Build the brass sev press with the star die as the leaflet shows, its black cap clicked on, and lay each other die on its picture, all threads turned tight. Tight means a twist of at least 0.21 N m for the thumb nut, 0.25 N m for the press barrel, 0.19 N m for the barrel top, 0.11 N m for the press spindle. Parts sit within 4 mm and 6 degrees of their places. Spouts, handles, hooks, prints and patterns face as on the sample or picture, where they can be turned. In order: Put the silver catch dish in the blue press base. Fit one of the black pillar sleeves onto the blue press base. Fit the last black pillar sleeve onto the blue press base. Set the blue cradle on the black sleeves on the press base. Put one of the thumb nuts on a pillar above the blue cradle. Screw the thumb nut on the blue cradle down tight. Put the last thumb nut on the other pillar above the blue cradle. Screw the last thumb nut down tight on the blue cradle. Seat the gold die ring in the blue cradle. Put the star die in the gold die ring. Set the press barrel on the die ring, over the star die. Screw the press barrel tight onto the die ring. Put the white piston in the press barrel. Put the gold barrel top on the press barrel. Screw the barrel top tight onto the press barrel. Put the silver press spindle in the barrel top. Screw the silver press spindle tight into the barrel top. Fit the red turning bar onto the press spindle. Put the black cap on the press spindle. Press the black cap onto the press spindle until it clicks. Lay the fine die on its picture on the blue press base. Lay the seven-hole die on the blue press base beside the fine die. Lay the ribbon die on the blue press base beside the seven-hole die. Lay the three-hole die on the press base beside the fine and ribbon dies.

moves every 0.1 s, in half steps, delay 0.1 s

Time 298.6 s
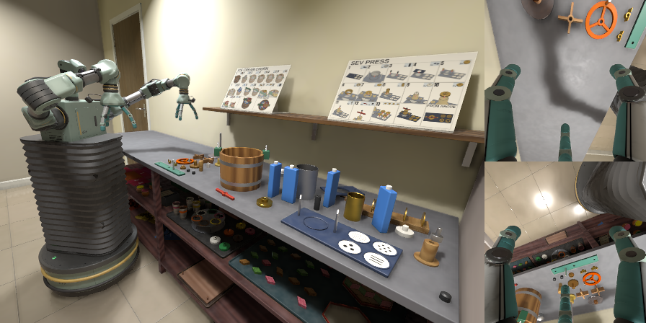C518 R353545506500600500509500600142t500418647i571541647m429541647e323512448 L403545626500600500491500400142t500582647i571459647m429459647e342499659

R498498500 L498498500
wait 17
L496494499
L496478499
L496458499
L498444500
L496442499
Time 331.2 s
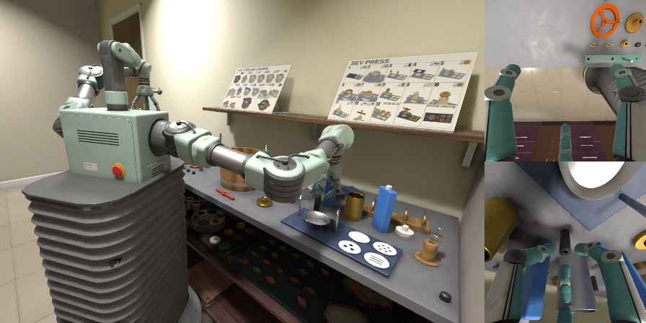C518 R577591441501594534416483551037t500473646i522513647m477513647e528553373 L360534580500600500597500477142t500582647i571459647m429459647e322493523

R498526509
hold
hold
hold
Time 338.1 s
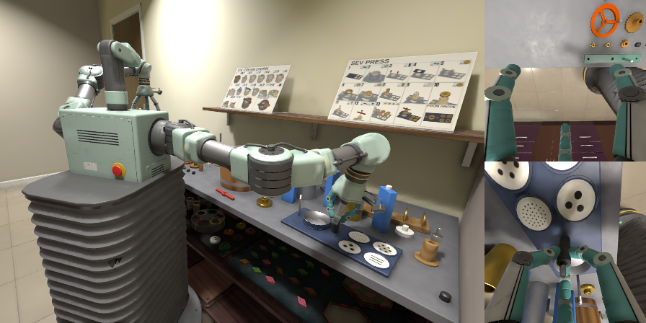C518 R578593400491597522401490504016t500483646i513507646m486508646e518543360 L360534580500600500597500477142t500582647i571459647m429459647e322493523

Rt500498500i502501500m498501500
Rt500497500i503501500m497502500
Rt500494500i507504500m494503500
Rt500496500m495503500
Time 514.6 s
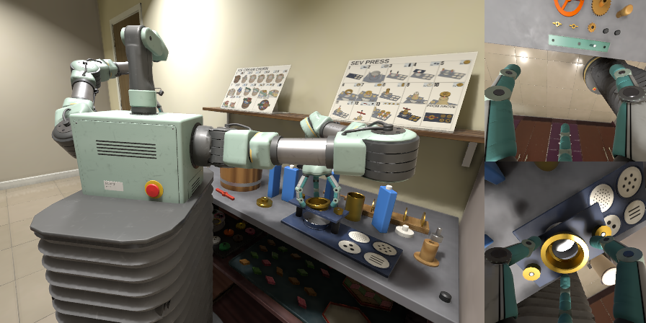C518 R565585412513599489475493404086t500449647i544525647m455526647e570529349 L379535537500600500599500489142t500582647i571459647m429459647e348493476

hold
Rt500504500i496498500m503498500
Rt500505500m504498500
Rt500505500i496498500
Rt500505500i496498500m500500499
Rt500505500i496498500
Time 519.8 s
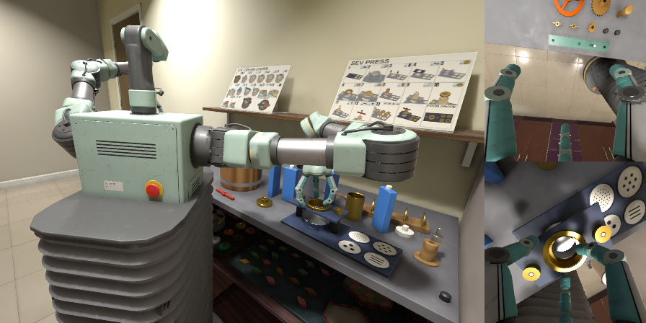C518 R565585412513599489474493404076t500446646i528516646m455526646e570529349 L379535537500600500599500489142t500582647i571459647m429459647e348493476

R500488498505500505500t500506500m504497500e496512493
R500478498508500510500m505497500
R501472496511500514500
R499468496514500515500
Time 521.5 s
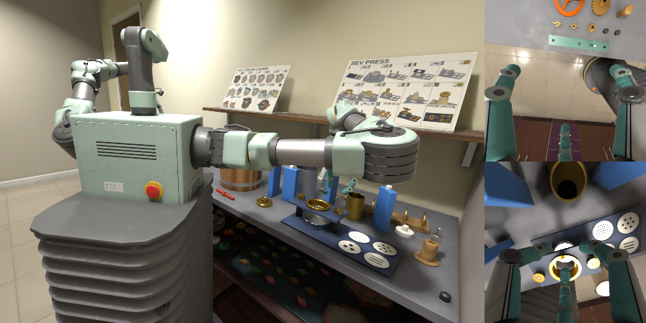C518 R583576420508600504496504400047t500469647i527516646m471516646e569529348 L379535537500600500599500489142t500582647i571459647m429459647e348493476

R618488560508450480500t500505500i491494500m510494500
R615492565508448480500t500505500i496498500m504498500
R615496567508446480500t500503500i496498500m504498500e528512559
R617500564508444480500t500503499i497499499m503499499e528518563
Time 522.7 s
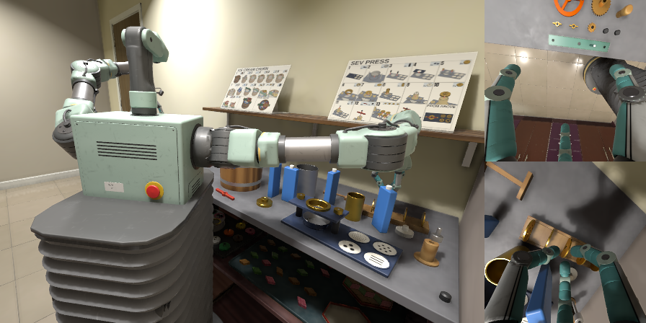C518 R636580432516596521579500439021t500481646i516509646m483509646e578530368 L379535537500600500599500489142t500582647i571459647m429459647e348493476

hold
hold
hold
hold
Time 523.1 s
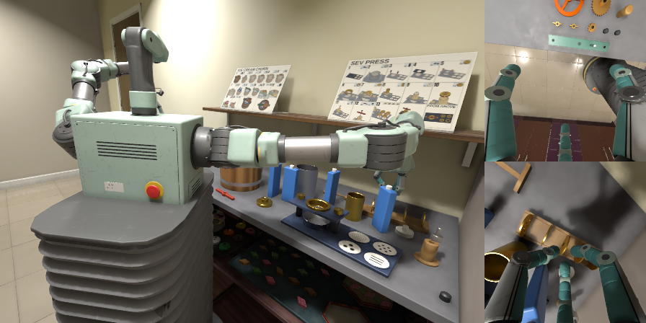C518 R636580431516597520580499440022t500481646i516509646m483509646e578530368 L379535537500600500599500489142t500582647i571459647m429459647e348493476

hold
R502514489497500505500
R506532482493498508500
R510554481492498510500
R510562488493498508500
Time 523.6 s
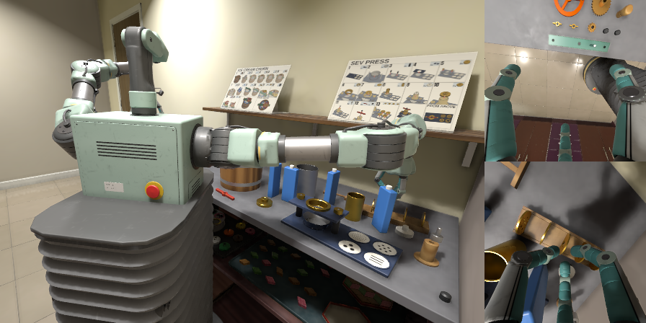C518 R637584429514597518580500441022t500481646i516509646m483509646e578530369 L379535537500600500599500489142t500582647i571459647m429459647e348493476

R505558497
R502544500
R500524502
hold
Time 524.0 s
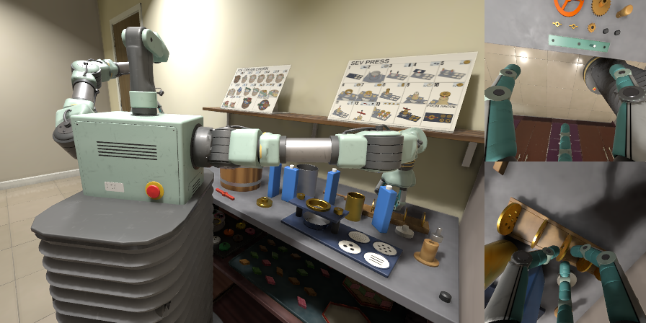C518 R638594429511598516581501441022t500481646i516509646m483509646e579532372 L379535537500600500599500489142t500582647i571459647m429459647e348493476

R498500498
hold
hold
R498496498t500504500i497499500m503499500
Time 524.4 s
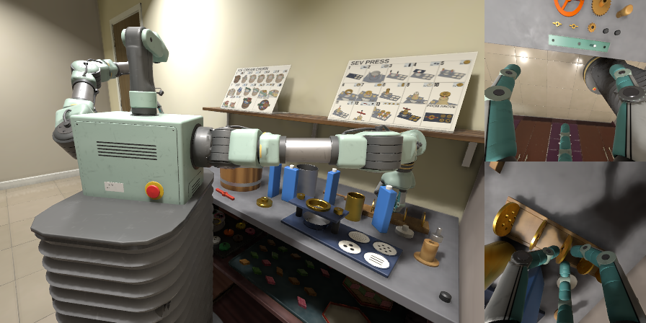C518 R638595429511598516581501441022t500481646i516509646m483509646e580533372 L379535537500600500599500489142t500582647i571459647m429459647e348493476

Ri497498500m504498500
Rt500505500i496498500
Rt500505500i496498500m504498500
Rt500504500i496498500m504498500
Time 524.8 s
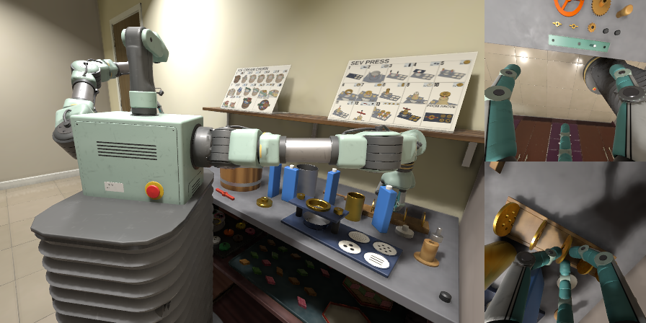C518 R638595429511598516581501441015t500485646i514508646m486508646e580533372 L379535537500600500599500489142t500582647i571459647m429459647e348493476

Rt500505500i496498500m504498500
Rt500505500i496498500m504498500
Rt500499500i496497500m504497500
Ri496497500m500499500
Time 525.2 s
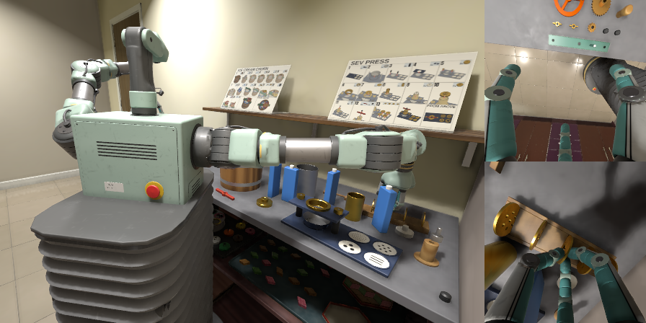C518 R638594429511598516581501441006t500490647i509506647m490506647e580533372 L379535537500600500599500489142t500582647i571459647m429459647e348493476

Rt500499499i495496499
Rt500504498i498498498m503498498
Rt500510496i493495495m510494495
Rt500514493i488492491m515491491
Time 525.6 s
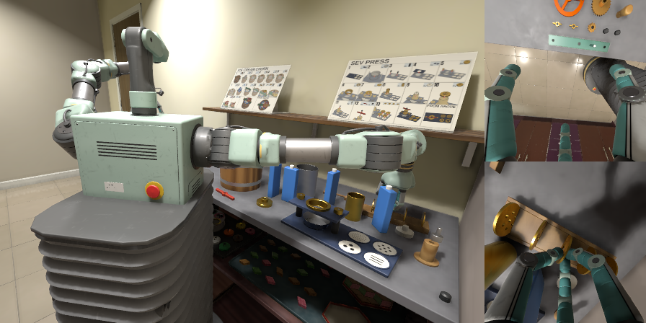C518 R638595429511598516581501441004t500488647i506504647m491505646e580533372 L379535537500600500599500489142t500582647i571459647m429459647e348493476

Rt500514493i486490490m515490490
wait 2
R497476495
R494452491502498498500e495494489
R489426486507494492500e492486471
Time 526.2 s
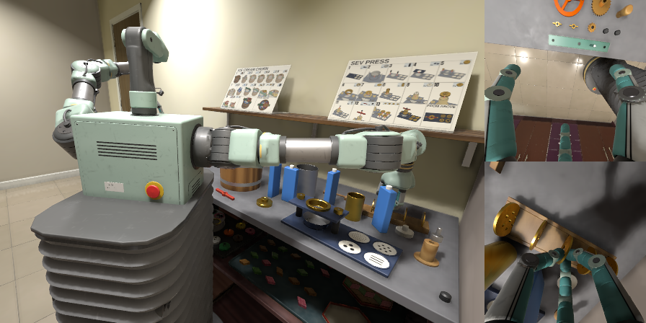C518 R638594429511598516581501441000t500490646i506504646m494504646e579533372 L379535537500600500599500489142t500582647i571459647m429459647e348493476

R484410483511490485500e483482451
R476400483520486477500e474482428
R468398487526484472500
R453400500537492473500
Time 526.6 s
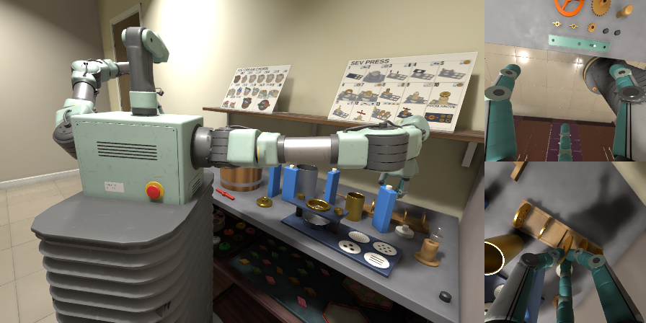C518 R636580427517596522584498445000t500490646i506504646m494504646e577530364 L379535537500600500599500489142t500582647i571459647m429459647e348493476

R440404515543504482500m513489491
R422416536549522499500e472532441
R410428549549536516500e484540463
R405444560548546532500
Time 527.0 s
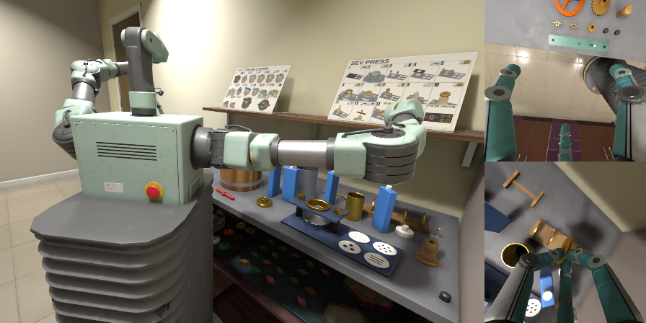C518 R627564429529586543583500444000t500490646i506504646m494504646e570531349 L379535537500600500599500489142t500582647i571459647m429459647e348493476

R402454565546552541500
R402464567544554550500i488489490
R401468569540554552500
R401474569539552557500e519532529
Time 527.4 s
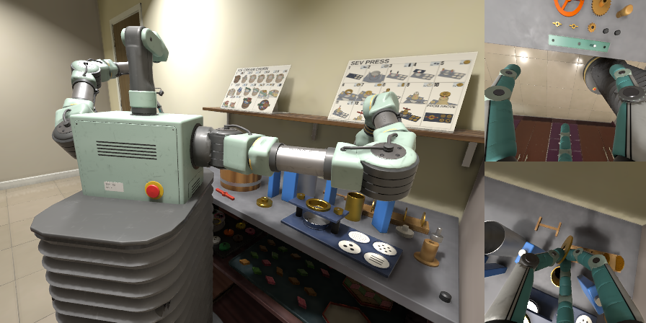C518 R611555441527577558560534427000t500490646i506504646m494504646e569537347 L379535537500600500599500489142t500582647i571459647m429459647e348493476

R401476571537552557500e521532540 Le504504501
R405478570536550560500e523530546
R410478567531548559500i488490491m512489491e523520550
R423482558528542551500e520514545
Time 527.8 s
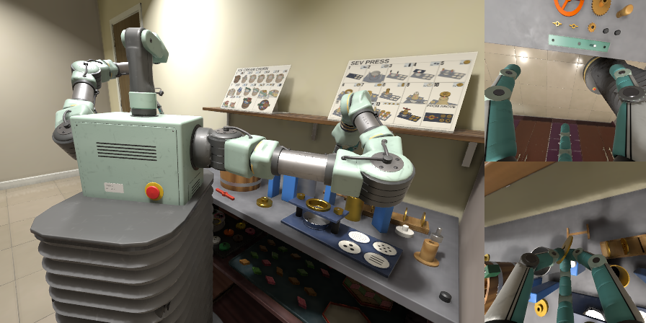C518 R594551454521571567520564426000t500490646i506503646m494504646e573543353 L379535537500600500599500489142t500582647i571459647m429459647e348493476

R436486545522532542500
R461490527514520526500
R480494511
R494496501503502503500
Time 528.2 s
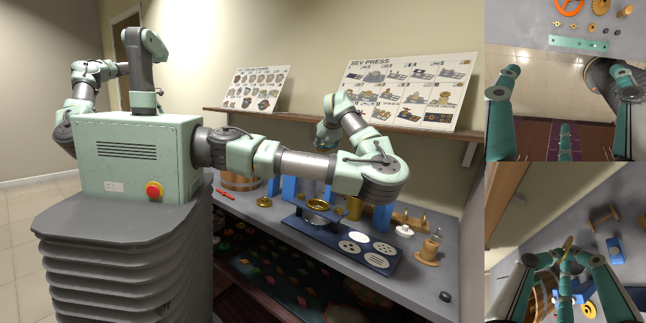C518 R583549463518566573486575435000t500490646i506504646m494504646e575545359 L379536537500600500599500489142t500582647i571459647m429459647e348493476

R498496498
hold
Rm511488491 B500501499
B501509494
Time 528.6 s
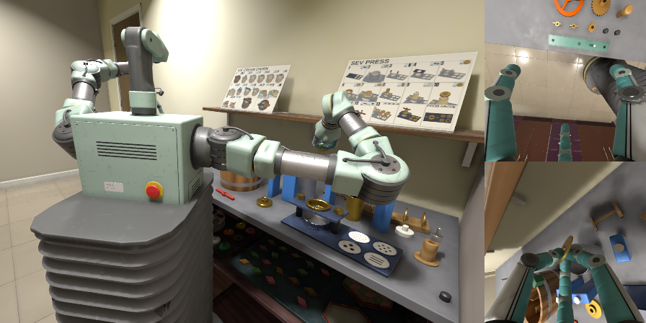C518 R582549463517566573484575436000t500490646i506504646m494504646e575545359 L379535537500600500599500489142t500582647i571459647m429459647e348493476

Ri486491490m514492490 B502523484
B504539473
B506551465
Rm514491490 B507558460
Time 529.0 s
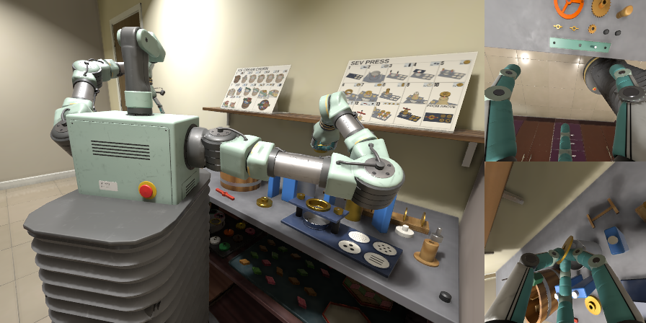C518 R579550459520566573482575437000t500490646i506504646m494504646e566545355 L378535541499600500599501485142t500582647i571459647m429459647e343493481

B507559459
B506554462
B505544470
B503529479
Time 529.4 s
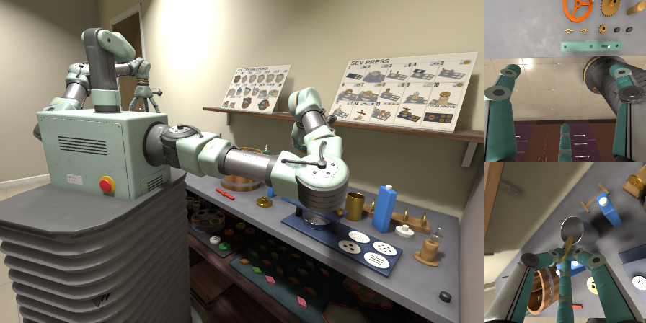C518 R560548449529566570475575439000t500490646i506504646m494504646e539545347 L370536553500600499597499475142t500582647i571459647m429459647e331493497

B502514490
B500511492
B498521484
B496538471
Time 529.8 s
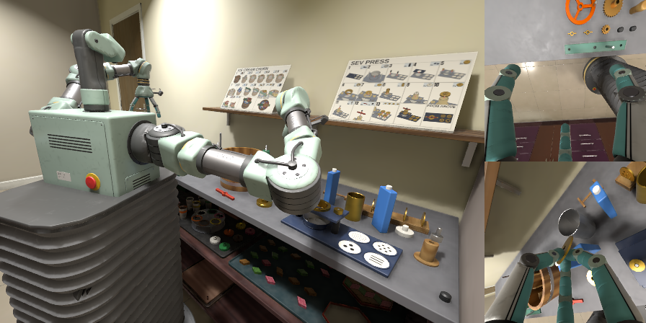C518 R555549445531566568473575440000t500490646i506504646m494504646e528545344 L369535557500600500596500470142t500582647i571459647m429459647e327493503

B496551462
B496559457
B496559457
B496552461
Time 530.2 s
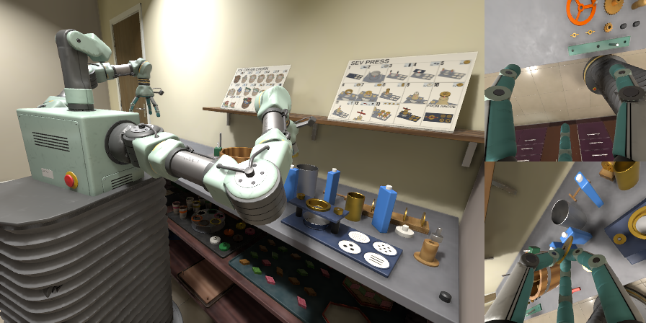C518 R539548434538565565467576443000t500490646i506504646m494504646e504545336 L366535563500600500592500461142t500582647i571459647m429459647e318493513

R513506495500502502500 B497540469
B498524481
R509502494
hold
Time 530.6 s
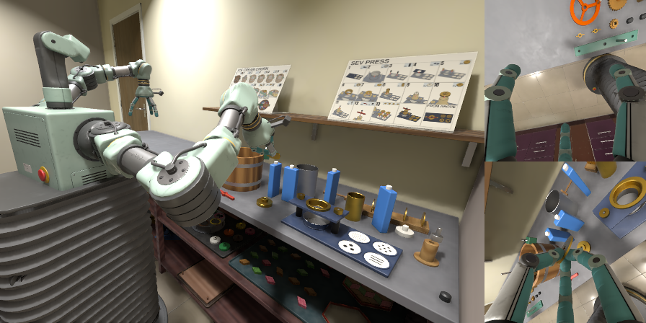C518 R525549425544566561462575447000t500490646i506504646m494504646e480545331 L364536570500600499588500453142t500582647i571459647m429459647e313493524

R503500495
hold
hold
hold
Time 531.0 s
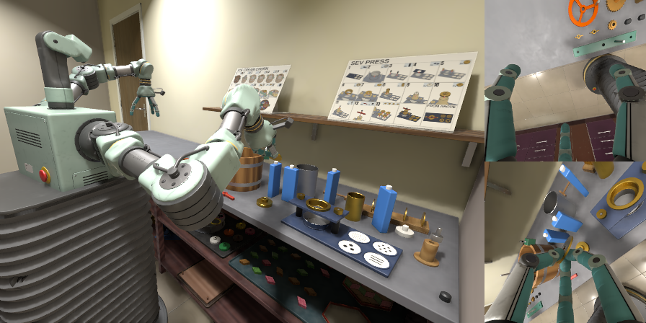C518 R526550424544566561461575447000t500490646i506504646m494504646e480545331 L366535569500600500588500453142t500582647i571459647m429459647e313493524

hold
hold
hold
hold
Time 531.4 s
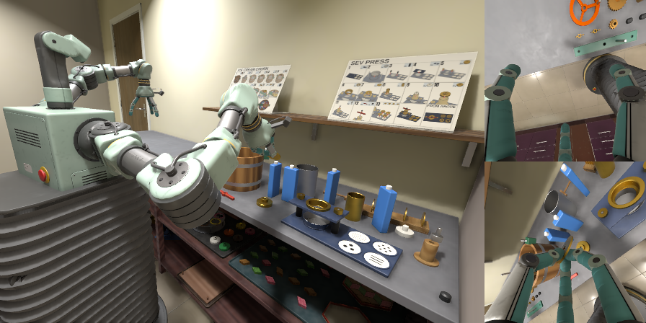C518 R525549425544566561461575447000t500490646i506504646m494504646e480545331 L364535570500600500588500453142t500582647i571459647m429459647e313493524

hold
hold
R496522501
R498550500
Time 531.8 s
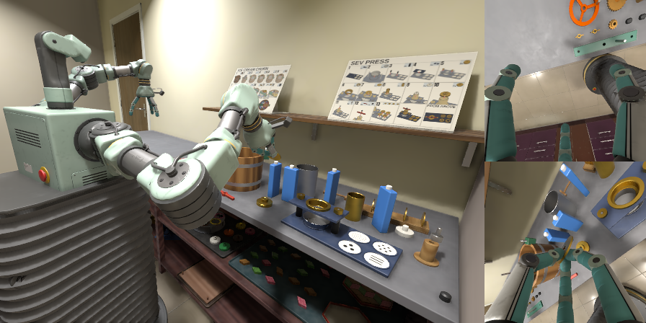C518 R526549425544566561461575447000t500490646i506504646m494504646e480545331 L364535569500600500588500453142t500582647i571459647m429459647e313493524

R498586500
R500606498e475528481
R498620500
R498626500
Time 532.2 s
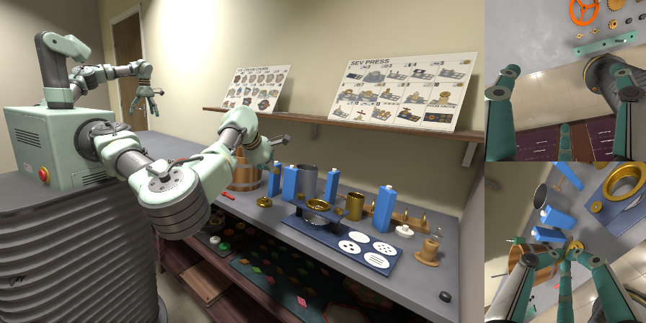C518 R526564425544566561461575447000t500490646i506504646m494504646e477547327 L364535569500600500588500453142t500582647i571459647m429459647e313493524

R498620500500498500500
R498612500e489524494
R498590498e494524501
R498568498
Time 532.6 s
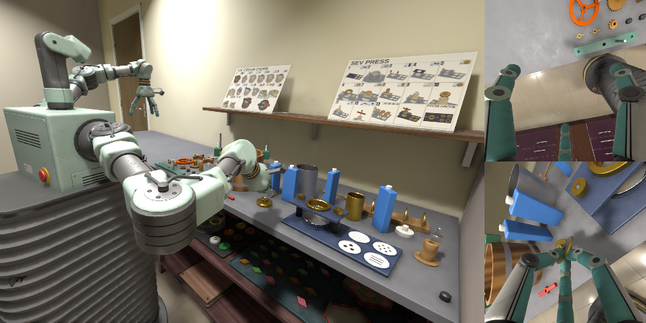C518 R526586426543566561462575446000t500490646i506504646m494504646e473552325 L365535569500600500588500453142t500582647i571459647m429459647e313493524

R498538498
hold
hold
hold
